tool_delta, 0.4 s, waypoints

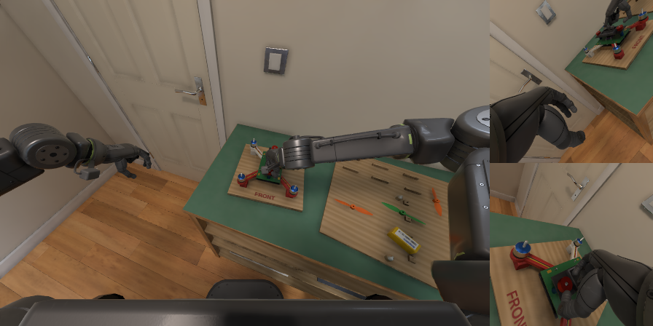R 92 459 353, 0 100 -1, -23 1 97, 18, tips 14 18 91, 14 61 92, 5 37 62, -8 34 55, -18 33 50. L -315 390 299, 0 100 0, -50 0 -87, 32, tips 13 -17 104, 20 -62 105, 5 -62 105, -8 -34 55, -18 -32 50. Base. Head 0 50. Camera 562, 0 77 64, 100 0 0

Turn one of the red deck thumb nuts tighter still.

R500500444500500500501t500500500i501500501m500500499r500500500l500500500 L500500500500500500499t500500500i500500500r500500500l500500499 B500500500
